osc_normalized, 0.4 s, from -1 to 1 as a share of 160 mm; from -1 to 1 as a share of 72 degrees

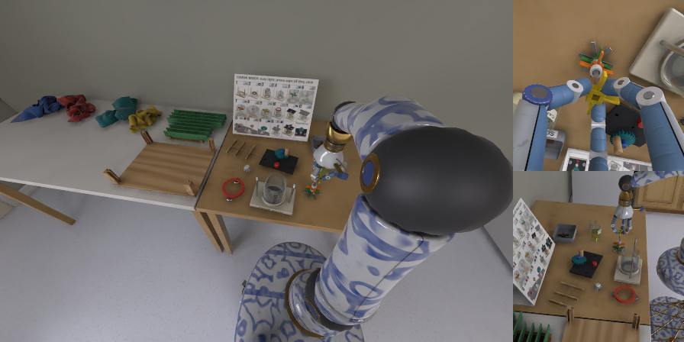R 426 -27 123, 0 0 -100, 23 97 0, 18, tips 0 -17 146, 10 6 146, -19 11 146. Base. Camera 16 160 624, 63 7 -77, 11 -99 0

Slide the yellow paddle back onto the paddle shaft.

[-0.001, 0.000, -0.109, 0.000, 0.000, 0.000, 0.96, 0.000, 0.000, 0.000, 0.000, 0.000, 0.000, 0.000, 0.000, 0.000, 0.000, 0.000, 0.000]
